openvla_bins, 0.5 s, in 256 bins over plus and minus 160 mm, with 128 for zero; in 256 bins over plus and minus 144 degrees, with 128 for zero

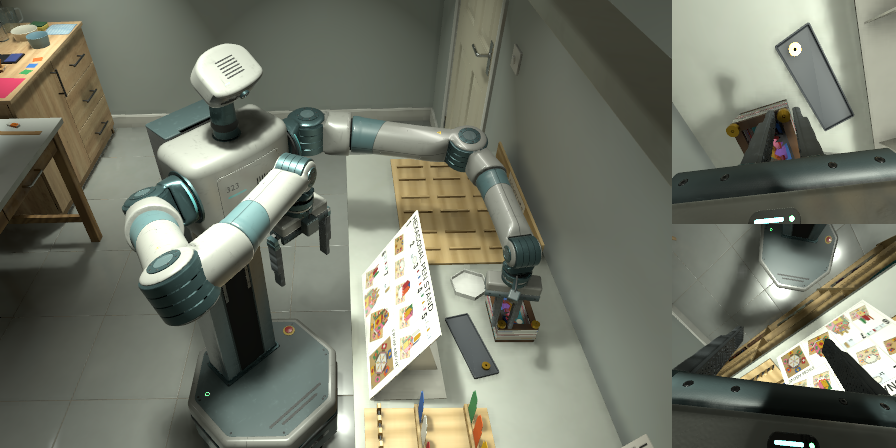R -76 91 1237, 2 75 67, 71 -48 52, 128. L 439 258 1417, 3 75 66, -98 -10 15, 29. Base. Camera 1227, -3 -75 -67

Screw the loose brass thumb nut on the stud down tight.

128 128 128 128 128 128 255 128 131 131 128 132 132 0 128 128 128
